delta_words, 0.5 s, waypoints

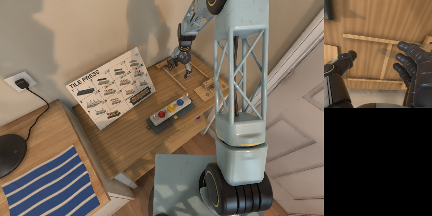R 113 754 746, -4 100 4, -67 -5 74, 94, tips 0 -64 176, 30 52 178, 0 54 178, -30 53 178. Base. Head 1 59. Camera 1646, 0 85 52, 100 0 0

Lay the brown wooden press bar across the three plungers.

R left 23 down 18 away 139 tipaway 1 cw 5 close 8t500506500i500498500m500497500r500498500 B500500500 E500501
